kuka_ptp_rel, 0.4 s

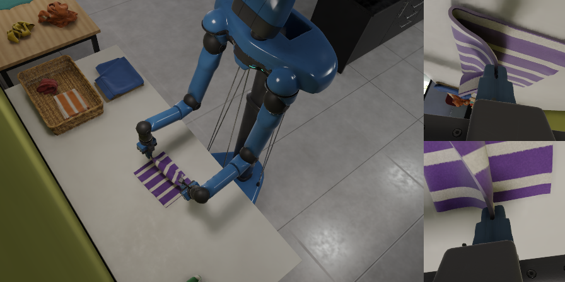R joints -6 15 89 5 -102 -89, 527 -148 901, 1 9 -100, 99 12 2, 3. L joints 6 8 85 42 -97 97, 477 107 880, -2 -66 -75, 99 11 -13, 3. Torso joints 762. Base. Camera 962 768 2554, -39 -40 -83, -79 60 8

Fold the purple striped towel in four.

R: PTP_REL {A1 -0.20, A2 11.12, A3 -22.98, A4 -0.89, A5 7.17, A6 -0.55}
R: GRIP(0.0)
L: PTP_REL {A1 -0.66, A2 10.42, A3 -18.78, A4 -1.36, A5 0.23, A6 0.64}
L: GRIP(1.4)
